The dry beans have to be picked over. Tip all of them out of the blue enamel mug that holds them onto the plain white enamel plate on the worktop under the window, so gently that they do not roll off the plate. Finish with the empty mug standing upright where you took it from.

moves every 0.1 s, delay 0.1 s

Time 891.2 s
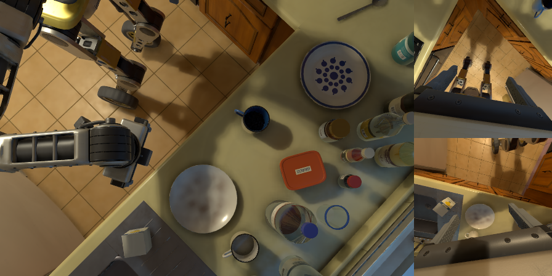C582 R461690267500600500531500595110e392654269 L485686369500600500469500405110e502638439

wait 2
R501502500501501499500
R502505500503502497500
R503509500504503495500
R506512501506505493500
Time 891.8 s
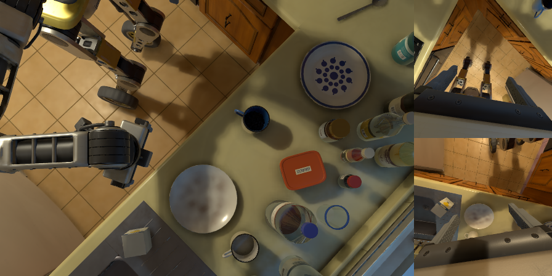C582 R462692267503600503533496594110e391655269 L485686369500600500469500405110e502638439

R508514502508507491500
R510516502510508488500
R511519502512509486500
R514520503514511485500
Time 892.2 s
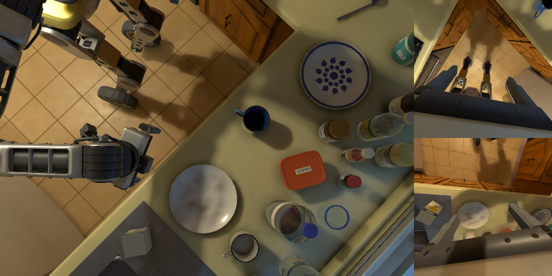C582 R466698268519597514540479589110e387661269 L485686369500600500469500405110e502638439

R517519505515513483500
R520518507517515482500e483528505 Le500500500
R523517507519517481500e485533506
R527516507521518479500e486537508
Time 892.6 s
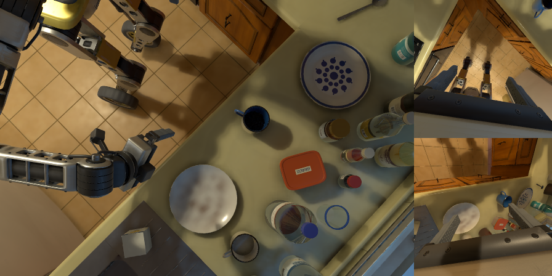C582 R473706270546584529548449572110e379671270 L485686369500600500469500405110e502638439

R527515507524519479500e486540511
R528512507526521479500e490542513
R530509507527522479500
R530509506529523479500
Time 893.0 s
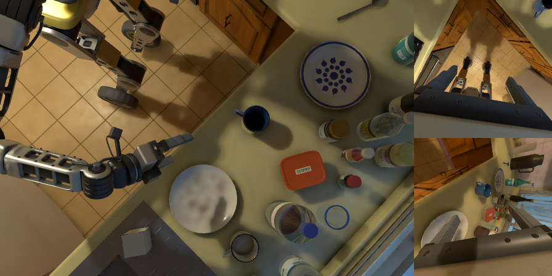C582 R485712273577553535543416533110e375687274 L485686369500600500469500405110e502638439

R530507505530524480500
R529507505532524481500e504546524
R528508506534524483500e508544526
R526510505534524485500e512542528
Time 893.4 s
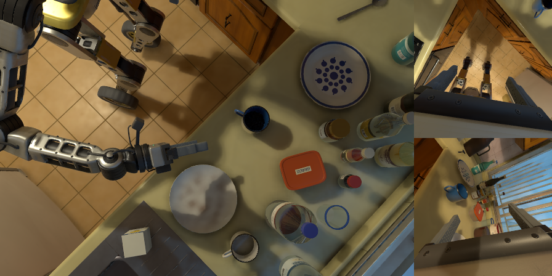C582 R498715276597514520518404480110e375706283 L485686369500600500469500405110e502638439

R524510503533524486500e516540529
R522512500531524488500
R519514500530523491500
R517515502529522492500
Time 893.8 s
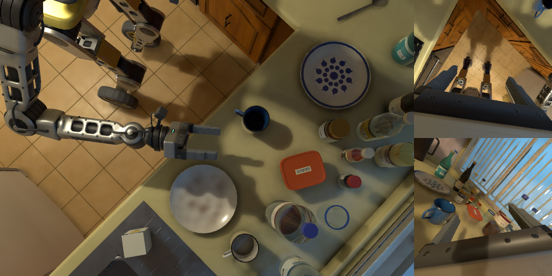C582 R508720277599493487486424437110e382723295 L485686369500600500469500405110e502638439

R515517505527521494500
R514518510526520496500e527520527
R513518515525518498500e527515524
R512518521523516499500e527513525
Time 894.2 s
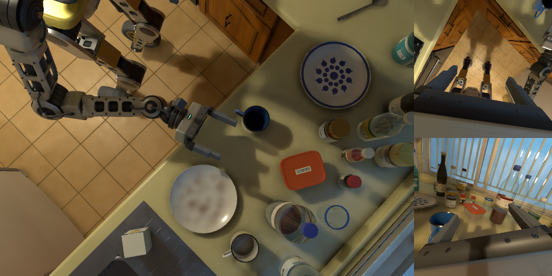C582 R515727280589497455459456420110e393734307 L485686369500600500469500405110e502638439

R511517524522514500500e526511525
R509514526520512500500e525508523
R507512528518510501500e523506522
R506510528516509502500e522504520
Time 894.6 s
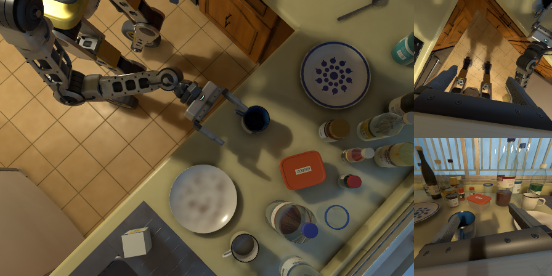C582 R520733291579513440443481420110e404739318 L485686369500600500469500405110e502638439

R505507527514508502500e520503518
R504505525512506502500e517502516
R503504523510505502500e514501514
R502503519508504502500e512500511
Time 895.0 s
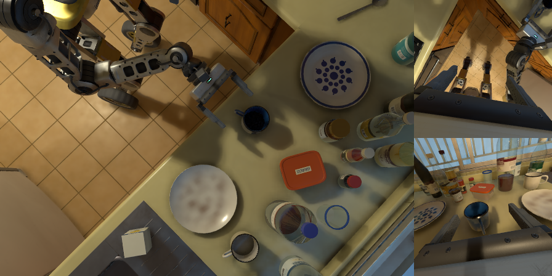C582 R522736302572527436435495424110e412740326 L485686369500600500469500405110e502638439

R501502515506503502500e509499508
R501501511504502501500e506500506
R500501506503501501500e504500503
R500500503
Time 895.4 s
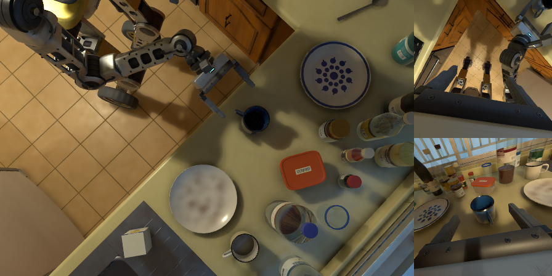C582 R522737308569534436432500427110e416740329 L485686369500600500469500405110e502638439

hold
hold
hold
R503504497
R506509494
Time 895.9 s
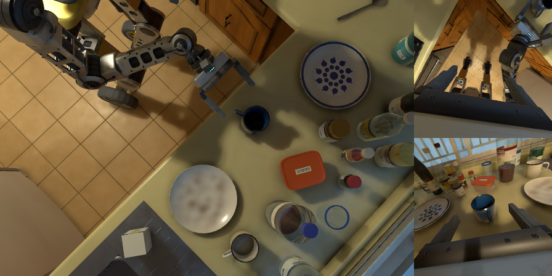C582 R522737308569535436432500427110e417740330 L485686369500600500469500405110e502638439

R512517489
R518522484
R522524480
R523522479
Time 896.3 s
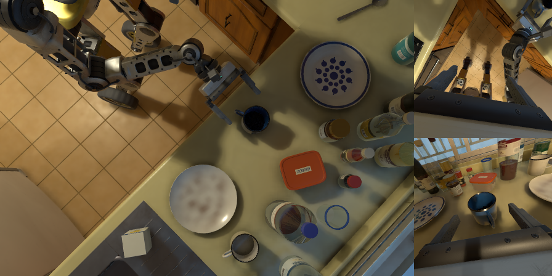C582 R528744303569534436432500427110e419739328 L485686369500600500469500405110e502638439

R521518481
R517513484
R511507490
R506503495
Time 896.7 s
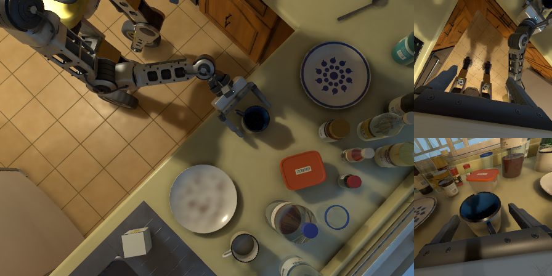C582 R536751295568534436432500427110e426736325 L485686369500600500469500405110e502638439

hold
hold
R500500500500500500460
R500501500500500500460
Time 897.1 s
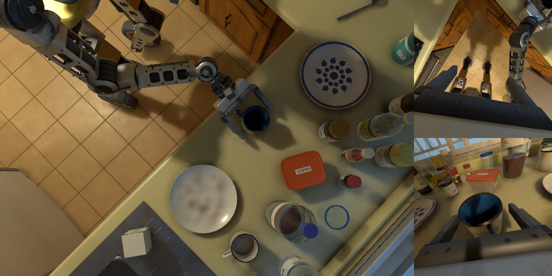C582 R537752294569534436432500427107e428735325 L485686369500600500469500405110e502638439

R500500500500500500460
R500500500500500500490
R500500500500500500490
R500500500500500500490
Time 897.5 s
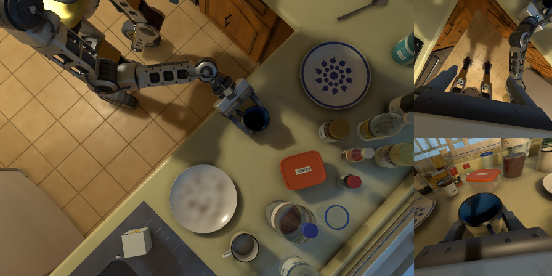C582 R537752294569534436432500427073e428735325 L485686369500600500469500405110e502638439

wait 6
R500497500
R500494500
R499487497502503498500
R498482495505506496500
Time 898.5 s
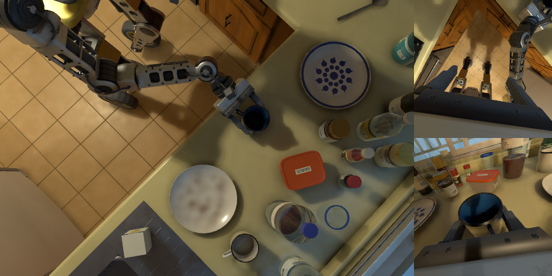C582 R537750294568535436431500427073e428735325 L486686369500600500469500405110e502638439

R497483491508510494500
R496487488510512493500
R495490483511513492500
R494492481511513492500
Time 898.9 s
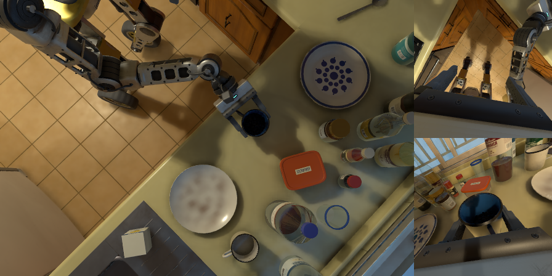C582 R536744290562537431422515439073e430735327 L486686369500600500469500405110e502638439

R494494479511513492500
R493496478511513492500
R493497477512513492500
R493498478512513492500
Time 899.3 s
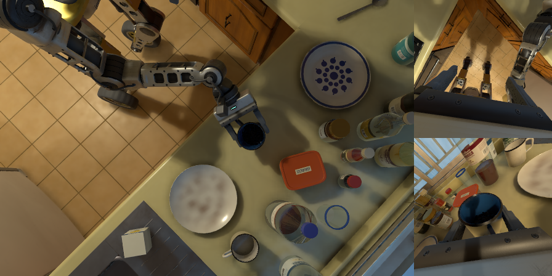C582 R533742281553542426415534459073e433733328 L486686369500600500469500405110e502638439

R493498478511514492500
R493499478511514493500
R493500478511513493500
R493500478511513492500
